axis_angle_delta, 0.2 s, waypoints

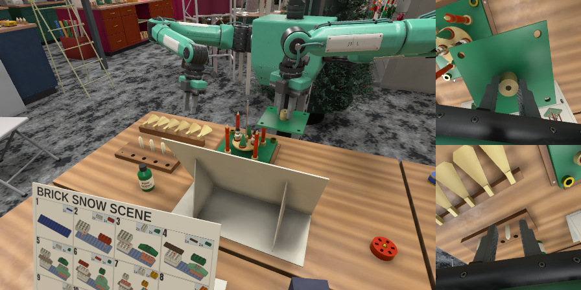R 565 -224 172, 27 -6 -96, 22 98 0, 33. L 553 152 245, 0 0 -100, 33 95 0, 27. Base. Camera 1243 337 606, -69 -44 -57, -52 85 -3

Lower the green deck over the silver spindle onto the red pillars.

right position: 4.2 -4.8 -1.8; rotation: -0.06 -0.12 -0.99 7.6
left position: -0.8 -3.3 2.5; rotation: 0.28 -0.17 0.94 0.8; gripper: 1.7
base: 0.0 0.0 0.0
